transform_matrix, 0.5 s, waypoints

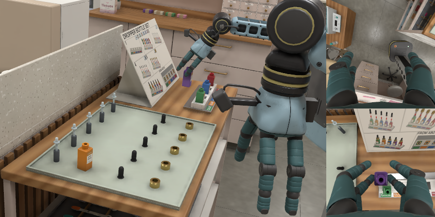R 341 -596 1018, 47 -18 -86, -36 -93 0, 38, tips 19 -27 131, 19 27 131, -19 21 132, -19 -20 132. L 357 403 1162, 0 0 -100, 0 -100 0, 112, tips 19 66 131, 19 -66 131, -19 -66 131, -19 66 131. Base. Camera 564 903 1459, -10 -92 -38, -99 6 10
right matrix: 0.806 -0.360 0.469 0.341 -0.314 -0.933 -0.177 -0.596 0.502 -0.004 -0.865 1.018; gripper: 0.038; thumb: 0.019 -0.027 0.131; index: 0.019 0.027 0.131; middle: -0.019 0.021 0.132; ring: -0.019 -0.020 0.132
left matrix: 1.000 0.001 -0.003 0.357 0.001 -1.000 0.000 0.403 -0.003 0.000 -1.000 1.162; gripper: 0.112; thumb: 0.019 0.066 0.131; index: 0.019 -0.066 0.131; middle: -0.019 -0.066 0.131; ring: -0.019 0.066 0.131
base: 0.000 0.000 0.000

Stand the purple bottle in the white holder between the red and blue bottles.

right matrix: 0.814 -0.344 0.469 0.256 -0.300 -0.939 -0.169 -0.715 0.498 -0.003 -0.867 1.026; middle: -0.019 0.010 0.128; ring: -0.019 -0.008 0.128
left matrix: 1.000 0.001 -0.003 0.357 0.001 -1.000 0.001 0.403 -0.003 -0.001 -1.000 1.162
